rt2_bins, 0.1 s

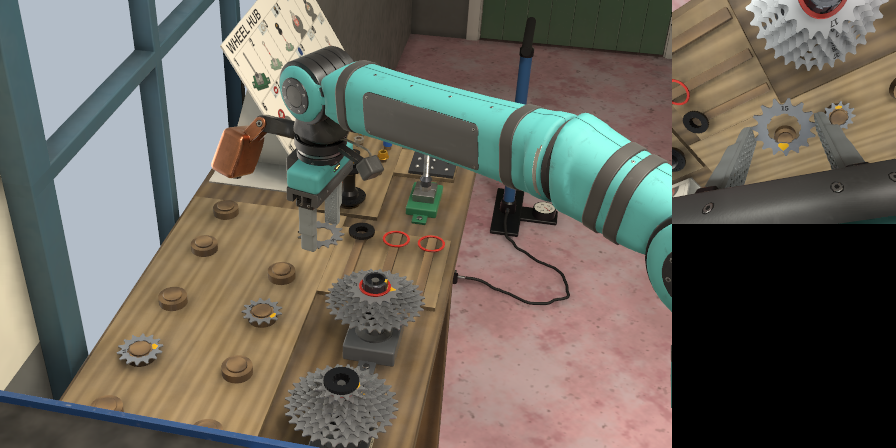R 660 -286 121, 1 0 -100, 10 99 0, 63. Base. Camera 262 747 896, 28 -77 -57, -94 -34 0

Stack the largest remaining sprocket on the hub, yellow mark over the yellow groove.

0 123 131 129 128 128 91 135 128 128 128
